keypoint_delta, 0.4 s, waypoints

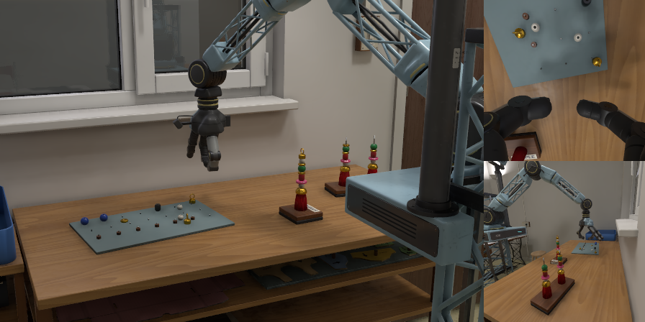R -96 491 1748, 0 100 0, -28 1 96, 31, tips 0 -28 158, 30 125 157, 0 26 160, -30 122 159. Base. Camera 629, 0 26 97, 100 0 0

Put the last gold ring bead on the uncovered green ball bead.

R366529439485500503511500499t500500500i500500500m500500500r500503497 B500500500
